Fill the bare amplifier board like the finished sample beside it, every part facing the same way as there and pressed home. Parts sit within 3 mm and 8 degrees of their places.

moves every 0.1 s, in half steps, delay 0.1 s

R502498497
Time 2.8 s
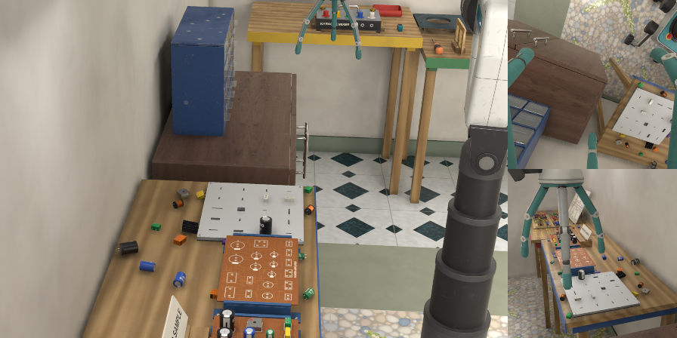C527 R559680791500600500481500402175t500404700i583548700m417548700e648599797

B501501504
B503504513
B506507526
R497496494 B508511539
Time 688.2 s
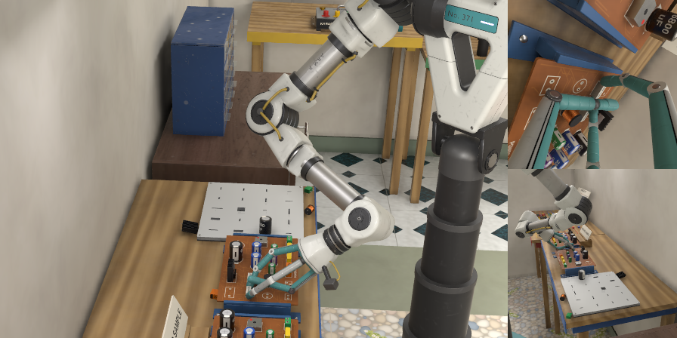C527 R507752597425566504435425505036t500534677i516510699m483511699e516681668

hold
Ri489498497m512498497
Ri488500497m512500497
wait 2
Ri493499499m507499498
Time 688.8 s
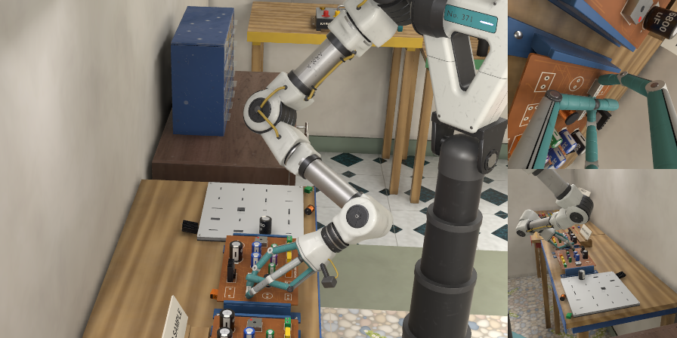C527 R506751597425566504434425505035t500534677i517507699m483508698e515680668

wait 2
Rt500503498i501501500m499501500
hold
Rt500503498
Rt500503498i501502500m499502500
Rt500503498
Rt500503497
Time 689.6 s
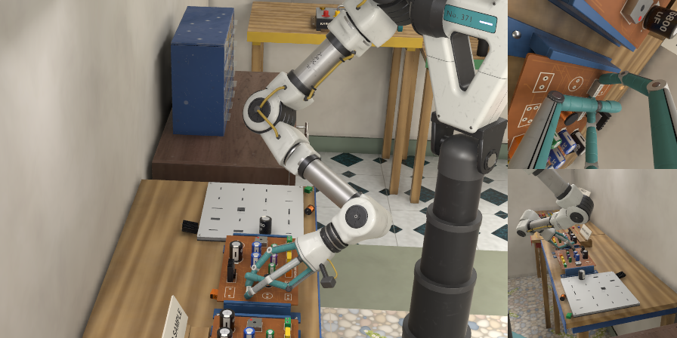C527 R506752597425566504434425505041t500539674i519508699m481509698e515680668

Rt500503497i501501499m498501500
Ri501502500m497502501
Rt500502498i502502500m497502501
Ri503503501m497503501
Rt500501498
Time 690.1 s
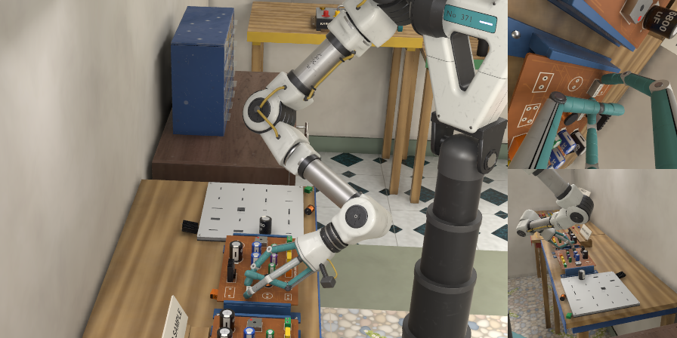C527 R506752597425566504434425505047t500542670i520511699m478512699e515680668

Ri502502500m498502500
Rt500501498i502502500m498501500
hold
R502486504t500503495i502501500m499501500
R505466507t500502496i502501500
R511448522509492496500
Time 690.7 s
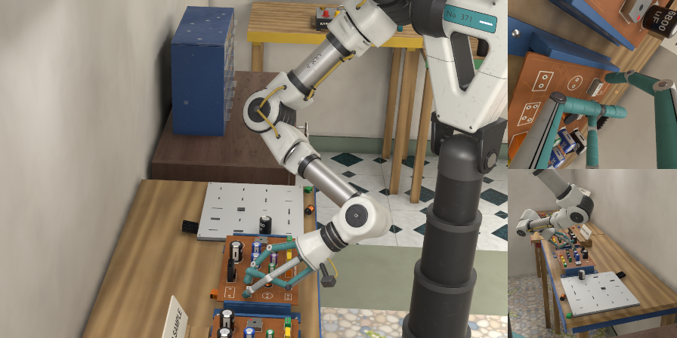C527 R506751597425566504434425505055t500545665i524514699m475514699e515680668

R516438541524478490500
R521438560539462483500e452448549
R525444574551448476500e445432556
R516452564558438471500e441420552
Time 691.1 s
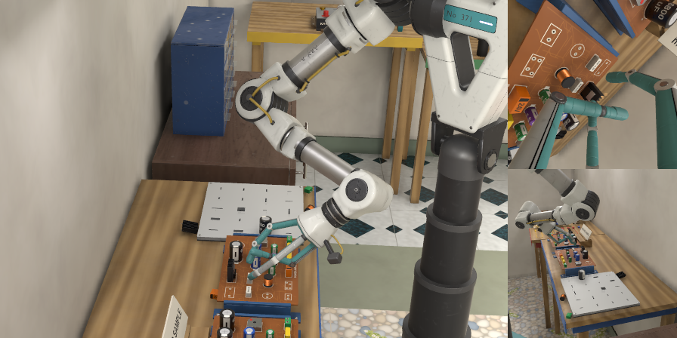C527 R509741604429571503430430484057t500546664i525515699m475515699e511675674

R501460535562430468500e440414537
R481468517560424467500e441406535
R468476521555420467500e446398550
R458482545551418467500e456392581
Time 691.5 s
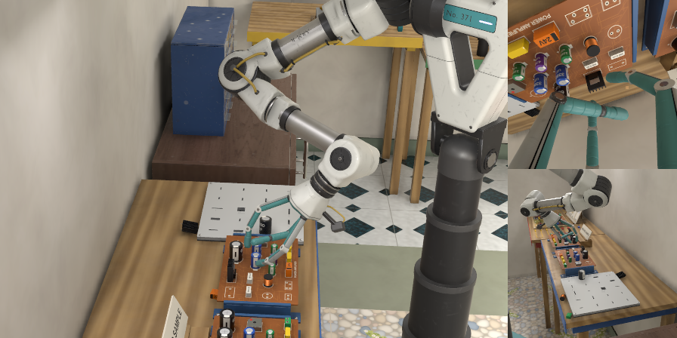C527 R509736611442582503437457435057t500546664i525515699m475515699e501661680

R451488574546420468500e471388612
R448492597539424472500e490390635
R449498614533430475500e510394648
R456500627529436477500
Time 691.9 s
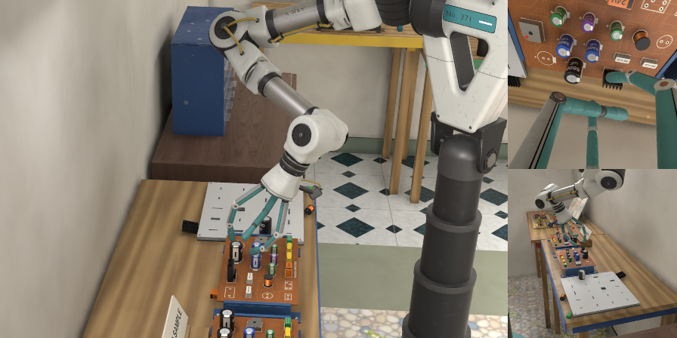C527 R501735623457590502470488405057t500546664i525515699m475515699e495643697

R465502634522442481500
R477502639519448483500
R488504643516450484500
R503506642515452486500
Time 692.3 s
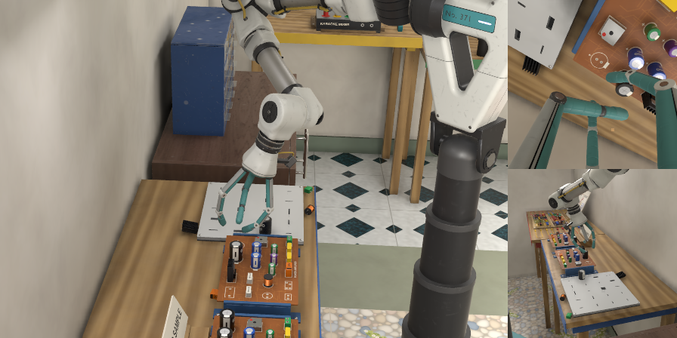C527 R495736646467594501503502400057t500546664i525515699m475515699e502628722

R516506642513454485500
R537508634512456486500
R561508624510458487500
R586510608510460487500
